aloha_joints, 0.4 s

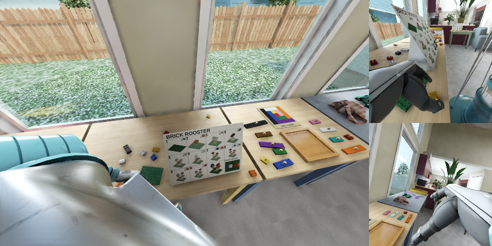R joints 35 43 -22 108 -5 -68 85, 615 -383 415, 71 2 -71, 52 -69 50, 96, tips 15 -12 123, 21 106 124, 4 106 125. L joints -38 15 33 93 90 -75 -55, 128 325 63, -16 -62 -76, -97 25 0, 38, tips 16 -8 124, 15 -80 125, 6 -44 75. Torso joints 392. Base. Head 36 46. Camera 107 47 727, 56 41 -72, 59 -81 0
[-0.667, 0.256, 0.580, 1.629, 1.576, -1.305, -0.958, 0.40, 0.016, -0.008, 0.124, 0.015, -0.080, 0.125, 0.006, -0.044, 0.075, 0.608, 0.759, -0.392, 1.880, -0.082, -1.190, 1.486, 1.00, 0.015, -0.012, 0.123, 0.021, 0.106, 0.124, 0.004, 0.106, 0.125, 0.392, 0.000, 0.000, 0.000, 0.629, 0.805]

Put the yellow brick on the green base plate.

[-0.636, 0.257, 0.561, 1.576, 1.566, -1.296, -0.988, 0.26, 0.015, -0.015, 0.125, 0.015, -0.077, 0.125, 0.006, -0.044, 0.074, 0.608, 0.759, -0.392, 1.880, -0.083, -1.190, 1.486, 1.00, 0.015, -0.012, 0.123, 0.021, 0.106, 0.124, 0.004, 0.106, 0.125, 0.392, 0.000, 0.000, 0.000, 0.629, 0.805]
